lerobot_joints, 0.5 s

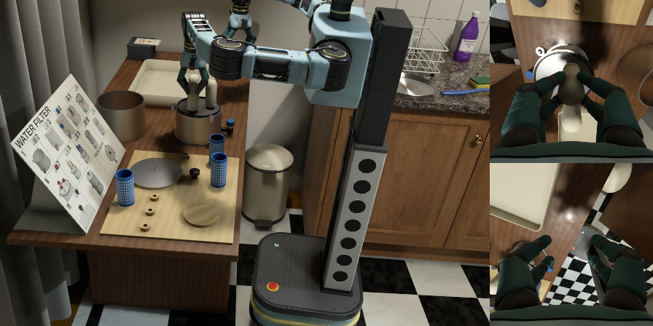R joints 89 78 -76 125 -83 100 19, 379 -297 1041, 0 1 -100, -87 -49 -1, 55, tips 18 -36 131, 19 36 131, -19 36 131, -19 -36 131. L joints 93 15 -91 82 -86 90 76, 488 7 996, 0 -1 -100, 99 14 0, 14, tips 19 15 130, 19 -15 131, -19 -16 131, -19 16 132. Torso joints 712. Base. Camera 193 1479 1681, 6 -84 -54, -99 -12 7
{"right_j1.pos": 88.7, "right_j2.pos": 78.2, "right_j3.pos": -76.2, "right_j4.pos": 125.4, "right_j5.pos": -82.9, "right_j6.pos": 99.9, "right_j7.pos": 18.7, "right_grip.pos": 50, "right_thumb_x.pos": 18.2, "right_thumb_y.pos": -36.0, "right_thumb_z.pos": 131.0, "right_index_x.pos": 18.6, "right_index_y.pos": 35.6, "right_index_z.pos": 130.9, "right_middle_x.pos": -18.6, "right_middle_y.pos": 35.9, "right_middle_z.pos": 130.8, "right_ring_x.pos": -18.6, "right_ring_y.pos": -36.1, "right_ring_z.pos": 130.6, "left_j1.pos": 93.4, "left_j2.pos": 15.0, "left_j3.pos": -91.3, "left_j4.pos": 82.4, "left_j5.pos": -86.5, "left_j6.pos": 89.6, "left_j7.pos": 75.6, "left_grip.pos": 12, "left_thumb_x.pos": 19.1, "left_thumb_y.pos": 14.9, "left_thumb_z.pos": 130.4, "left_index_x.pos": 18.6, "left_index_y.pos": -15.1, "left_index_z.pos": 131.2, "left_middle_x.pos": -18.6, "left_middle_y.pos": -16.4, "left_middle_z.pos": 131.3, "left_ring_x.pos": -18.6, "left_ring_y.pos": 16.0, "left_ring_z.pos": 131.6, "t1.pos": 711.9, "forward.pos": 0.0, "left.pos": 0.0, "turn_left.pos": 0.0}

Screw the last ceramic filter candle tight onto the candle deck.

{"right_j1.pos": 88.7, "right_j2.pos": 78.3, "right_j3.pos": -76.2, "right_j4.pos": 125.5, "right_j5.pos": -82.9, "right_j6.pos": 99.8, "right_j7.pos": 18.8, "right_grip.pos": 50, "right_thumb_x.pos": 18.5, "right_thumb_y.pos": -35.3, "right_thumb_z.pos": 130.8, "right_index_x.pos": 18.6, "right_index_y.pos": 35.6, "right_index_z.pos": 130.9, "right_middle_x.pos": -18.6, "right_middle_y.pos": 35.5, "right_middle_z.pos": 130.9, "right_ring_x.pos": -18.6, "right_ring_y.pos": -36.4, "right_ring_z.pos": 130.6, "left_j1.pos": 92.5, "left_j2.pos": 15.0, "left_j3.pos": -90.1, "left_j4.pos": 82.4, "left_j5.pos": -87.5, "left_j6.pos": 90.6, "left_j7.pos": 2.4, "left_grip.pos": 0, "left_thumb_x.pos": 18.9, "left_thumb_y.pos": 6.0, "left_thumb_z.pos": 127.4, "left_index_x.pos": 18.6, "left_index_y.pos": 1.7, "left_index_z.pos": 124.2, "left_middle_x.pos": -18.6, "left_middle_y.pos": 0.3, "left_middle_z.pos": 124.3, "left_ring_x.pos": -18.6, "left_ring_y.pos": -2.0, "left_ring_z.pos": 123.6, "t1.pos": 712.0, "forward.pos": -0.1, "left.pos": 0.2, "turn_left.pos": 0.0}
